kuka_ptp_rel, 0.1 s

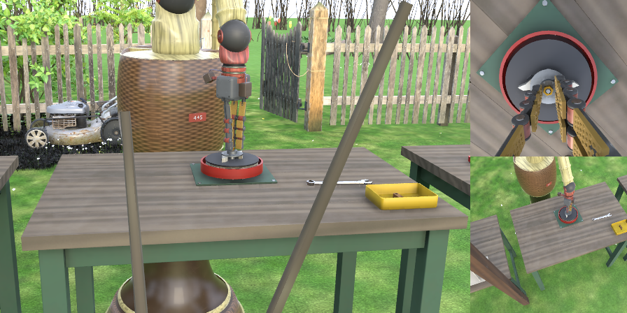R joints 7 20 45 90 0 24 -35, 538 -58 89, 0 0 -100, -47 88 0, 19. Torso joints 384. Base. Camera 1823 -777 455, -84 48 -27, 49 87 2

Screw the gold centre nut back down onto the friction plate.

PTP_REL {A1 -0.02, A2 0.04, A3 -0.04, A4 0.02, A5 -0.09, A6 -0.04, A7 -12.40}
